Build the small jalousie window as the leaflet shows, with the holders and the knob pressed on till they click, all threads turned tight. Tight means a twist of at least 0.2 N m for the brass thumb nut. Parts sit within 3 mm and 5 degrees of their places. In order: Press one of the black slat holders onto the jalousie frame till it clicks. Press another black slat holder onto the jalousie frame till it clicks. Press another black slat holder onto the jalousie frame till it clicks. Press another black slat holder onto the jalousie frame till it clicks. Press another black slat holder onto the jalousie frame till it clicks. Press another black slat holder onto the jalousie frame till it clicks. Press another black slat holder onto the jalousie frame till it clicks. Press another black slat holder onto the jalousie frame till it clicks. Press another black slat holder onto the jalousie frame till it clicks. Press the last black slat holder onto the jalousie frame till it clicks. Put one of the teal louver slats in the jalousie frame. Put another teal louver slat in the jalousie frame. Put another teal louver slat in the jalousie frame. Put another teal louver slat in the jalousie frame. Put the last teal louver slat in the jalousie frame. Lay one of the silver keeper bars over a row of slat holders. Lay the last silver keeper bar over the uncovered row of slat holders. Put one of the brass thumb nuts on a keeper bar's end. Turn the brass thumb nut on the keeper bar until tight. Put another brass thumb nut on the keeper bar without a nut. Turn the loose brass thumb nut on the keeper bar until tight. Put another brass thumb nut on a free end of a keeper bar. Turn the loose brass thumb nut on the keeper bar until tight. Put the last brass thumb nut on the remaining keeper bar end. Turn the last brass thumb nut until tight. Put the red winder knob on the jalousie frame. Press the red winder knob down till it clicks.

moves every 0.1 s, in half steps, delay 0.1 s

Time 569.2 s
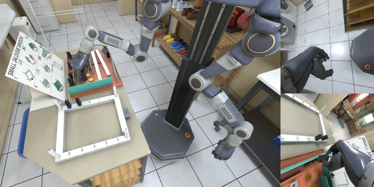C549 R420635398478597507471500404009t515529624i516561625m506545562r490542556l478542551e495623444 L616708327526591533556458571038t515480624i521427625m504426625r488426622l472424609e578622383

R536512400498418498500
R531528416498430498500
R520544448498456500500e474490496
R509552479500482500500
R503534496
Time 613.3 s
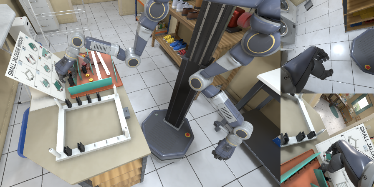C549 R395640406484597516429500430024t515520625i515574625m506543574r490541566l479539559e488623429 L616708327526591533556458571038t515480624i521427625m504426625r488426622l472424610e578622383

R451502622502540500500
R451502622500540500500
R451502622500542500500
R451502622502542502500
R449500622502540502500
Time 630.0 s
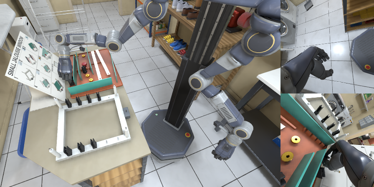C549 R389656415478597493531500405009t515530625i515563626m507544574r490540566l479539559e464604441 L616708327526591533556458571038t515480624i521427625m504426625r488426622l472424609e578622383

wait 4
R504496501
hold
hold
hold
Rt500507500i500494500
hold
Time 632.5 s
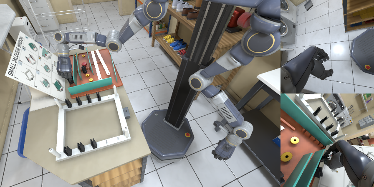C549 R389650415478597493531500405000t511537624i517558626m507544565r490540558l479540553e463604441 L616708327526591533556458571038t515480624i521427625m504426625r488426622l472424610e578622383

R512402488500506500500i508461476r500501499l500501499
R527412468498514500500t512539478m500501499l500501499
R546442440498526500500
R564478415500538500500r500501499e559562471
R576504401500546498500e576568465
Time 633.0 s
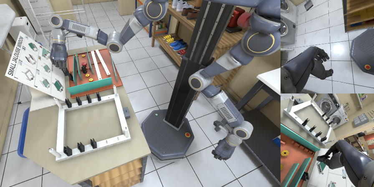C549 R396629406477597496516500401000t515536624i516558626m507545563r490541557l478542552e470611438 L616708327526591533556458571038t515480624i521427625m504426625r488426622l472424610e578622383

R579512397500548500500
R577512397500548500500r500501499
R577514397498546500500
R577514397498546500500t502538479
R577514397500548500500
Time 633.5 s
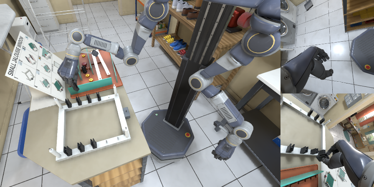C549 R417633378478597506472500404000t521537624i516558626m507545563r490542556l478542551e491624428 L616708327526591533556458571038t515480624i521427625m504426625r488426622l472424610e578622383

R576514399500548500500
R576514399498548502500
R576512399498548502500
R574514400500548500500t500538479
R572514400500548500500
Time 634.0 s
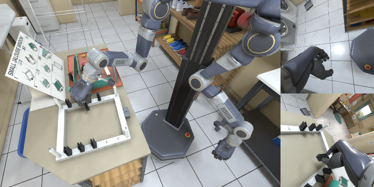C549 R438637349483597515433500425000t521537624i516558626m507545563r490543556l478542551e496625419 L616708327526591533556458571038t515480624i521427625m504426625r488426622l472424610e578622383

R575514398498548500500
R574512400498548500500t499538479i509460475e472464409
R572512402500546500500e479456398
R561516420498540500500
R543526448498526500500
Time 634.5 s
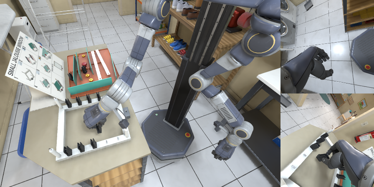C549 R456641325490597521410500457000t520537624i516558626m507545563r490543556l478542551e490617399 L616708327526591533556458571038t515480624i521427625m504426625r488426622l472424610e578622383

R522524473498514500500t499538480
R507512493
hold
Rt498538479
hold
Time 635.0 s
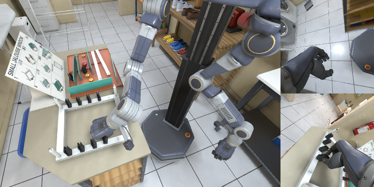C549 R462645317493597521405500470000t519536624i516558626m507545563r490543556l478542551e492614391 L616708327526591533556458571038t515480624i521427625m504426625r488426622l472424610e578622383

hold
hold
Rt507537480i509459474
R500500502t513535481
Rt519535482i508462475
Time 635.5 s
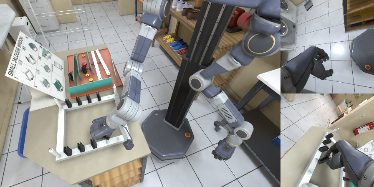C549 R462645317493597521405500470000t502540621i517556625m507545563r490543556l478542551e492614391 L616708327526591533556458571038t515480624i521427625m504426625r488426622l472424610e578622383

Rt522532484i505474482
Rt522524491i503488493
Rt512511495i499505506m500499501r499500500
Ri498505506
Rt506483510i495525516m499497512r500498510l501497508
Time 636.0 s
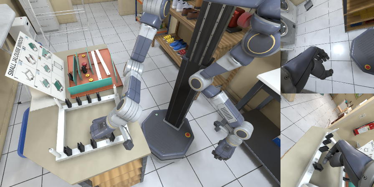C549 R461645317493597521405500470000t510559614i522526610m507547563r490542556l478542551e492614391 L616708327526591533556458571038t515480624i521427625m504426625r488426622l472424610e578622383

Rt504478510
Rm500497510
Rt506490504r500500503
Rt506490505
R501498504500498500500t505487504i498517505
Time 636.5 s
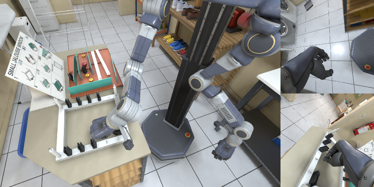C549 R461645317493597521405500470000t509551620i519538621m506543574r490540566l479539559e492614391 L616708327526591533556458571038t515480624i521427625m504426625r488426622l472424609e578622383

R512498514498480498500t505479504i497525505
R525498524494456497500t506478503i498526504
R537498536493432495500
R546498544493414493500i499510500
R549498546491408491500
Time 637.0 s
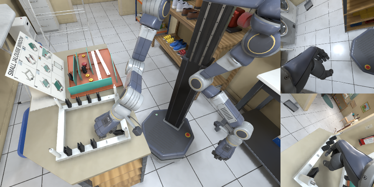C549 R467645322489598514424501435011t514528624i517565626m506543574r490540566l479539559e496623409 L616708327526591533556458571038t515480624i521427625m504426625r488426622l472424610e578622383

R546498544494410489500
R536508532495430491500
R523518520497452495500t501500501i499500500
R512516512498476498500
R505506505500492498500
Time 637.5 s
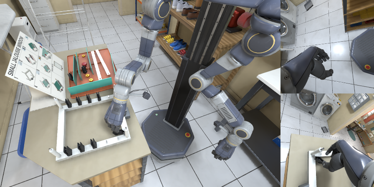C549 R477648330491600502478500402013t514527624i516566626m506543574r490540566l479539559e506628423 L616708327526591533556458571038t515480624i521427625m504426625r488426622l472424610e578622383

R502500502
hold
hold
R500522500497498491500t500502500i500499500
R498546500494494485500t500507499i500494499m500500499l500501500
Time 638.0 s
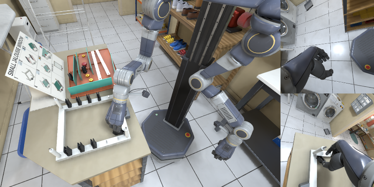C549 R477648330492600502480500402013t515527625i515566626m506543574r490540566l479539559e506628423 L616708327526591533556458571038t515480624i521427625m504426625r488426622l472424610e578622383

R500552500496496487500t500502500i500499500m499500500
R500542502i500499500
R502524502t500498500
hold
hold
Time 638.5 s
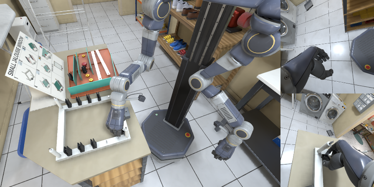C549 R477659330500600500482500402009t515530625i515564625m506543574r490540566l479539559e508628425 L616708327526591533556458571038t515480624i521427625m504426625r488426622l472424610e578622383

Rm501500500
Rt500505500i500496500
Ri500495500
Rt500505500i500495500
Rt500505500i501494500
Rt500502499i500497499
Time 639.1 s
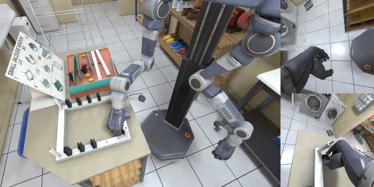C549 R477659330500600500482500402004t515533625i515561626m507543574r490540566l479539559e508628425 L616708327526591533556458571038t515480624i521427625m504426625r488426622l472424610e578622383

Rt501506498i501492498m500500499r500500499l500500499
Rt501511496i502488495m500500497r500500497l500500497
Rt501513495i502487495l501500497
Rt501514496m500500497r500500497
Rm500500497r500500497l501501498
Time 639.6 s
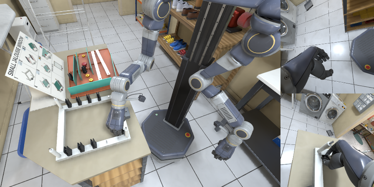C549 R477659330500600500482500402002t515535624i516558625m507544572r490540563l479539557e508628425 L616708327526591533556458571038t515480624i521427625m504426625r488426622l472424610e578622383

Rm500500497l500500498
Rm500500497r500500497l500500498
Ri502487496m500500497r500500497l500500498
R500496502
R495478503497504493500m500500497r500501497l500501498
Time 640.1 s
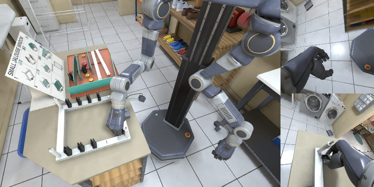C549 R477659330500600500482500402001t515535624i516559626m507544567r490540559l479540553e508628425 L616708327526591533556458571038t515480624i521427625m504426625r488426622l472424610e578622383

R489464504495510483500
R478474509490518470500m500500497l500501498
R470492512486526459500
R467500515483530453500m500501498r499501499l500501499
R467500515481530453500
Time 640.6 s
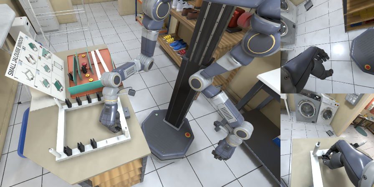C549 R472654332528595487463498407001t515535624i516559626m507544564r490541557l478541551e507628425 L616708327526591533556458571038t515480624i521427625m504426625r488426622l472424610e578622383

R469502515477530454500
R469504515475530456500
R471504516474528458500
R473504516474528461500
R480508513478522470500
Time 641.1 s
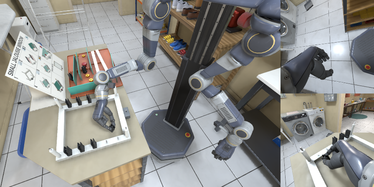C549 R465654334556570455438498421002t515535624i516559626m507545563r490542556l478542551e511628427 L616708327526591533556458571038t515480624i521427625m504426625r488426622l472424610e578622383

R487512508487514480500
R493508505494508489500
R500502502
hold
hold
hold
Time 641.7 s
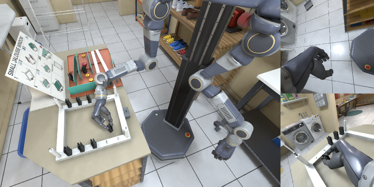C549 R463655335559561446433500426002t515535624i516559626m507545563r490542556l478542551e513628427 L616708327526591533556458571038t515480624i521427625m504426625r488426622l472424610e578622383

hold
hold
R504498501
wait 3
R500508500499500494500
R498514502498500488500
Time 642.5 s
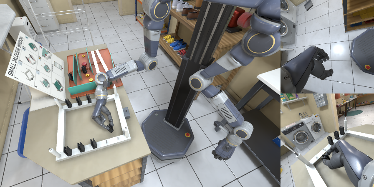C549 R463655335559561446433500426002t515535624i516559626m507545563r490542556l478542551e512628427 L616708327526591533556458571038t515480624i521427625m504426625r488426622l472424610e578622383

R498514502498500490500
R498510502
R502504502500500498500
R502502502
hold
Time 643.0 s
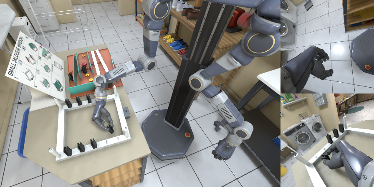C549 R463658335563556446433504426002t515535624i516559626m507545563r490542556l478542551e511628426 L616708327526591533556458571038t515480624i521427625m504426625r488426622l472424610e578622383

hold
Rt501510497i501490497r500501500
Rt500503499i500497499
Rt500499500i500501500r500499500
Rt500498500i500502500r500499500
Rt500497500i500503500
Rt500496500i500504500
Rt499493500i499507500m500498503r500499504l500498504
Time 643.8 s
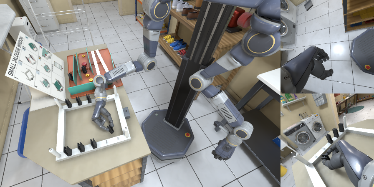C549 R462658335563556446433504426006t515532624i516562626m507545563r490541556l478542551e511628426 L616708327526591533556458571038t515480624i521427625m504426625r488426622l472424610e578622383

Ri499505500m500498505r500499503l500499503
Rt500497500m499499507r500499507l501498506
Rt500499500m499500504l501500503
Rl500500503
Rm500500502r500500502l500500502
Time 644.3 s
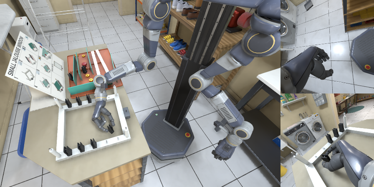C549 R463658335563556446433504426014t515526625i515568626m506543569r490540563l479540557e511628426 L616708327526591533556458571038t515480624i521427625m504426625r488426622l472424610e578622383

Rr500500502
Rm500500502r500500502
Rm500500502l501500501
Rm500500502
Rm500500502
Rm500501502l500499501
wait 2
R495492507t500494500i500506500
R488486514
